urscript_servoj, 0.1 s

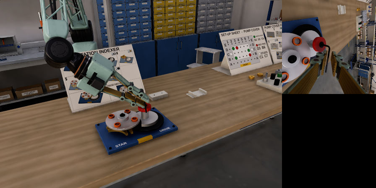R joints 14 46 105 69 57 -45, 838 72 144, 19 76 -62, 32 55 77, 16. Torso joints 100. Camera 1469 -189 494, -84 34 -43, 41 91 -6
servoj([0.2429, 0.8066, 1.8336, 1.2092, 0.9909, -0.7830])
rq_move(232)
set_torso([0.100])

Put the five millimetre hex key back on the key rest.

servoj([0.2734, 0.8436, 1.8500, 1.3008, 1.0726, -0.8929])
